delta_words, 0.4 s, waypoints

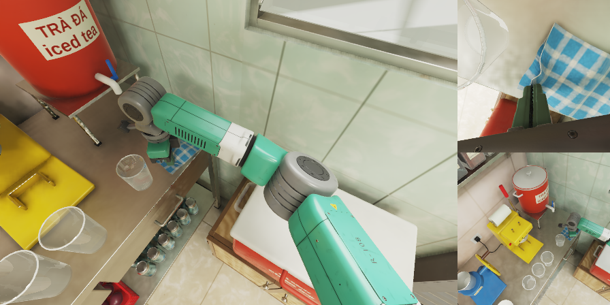R -172 510 321, 0 100 -1, -9 1 100, 2. Base. Camera 1325, 0 83 56, 100 0 0

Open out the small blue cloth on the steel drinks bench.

R left 25 up 44 away 16 tipaway 2 ccw 25 tipleft 1 close 1 B500500500
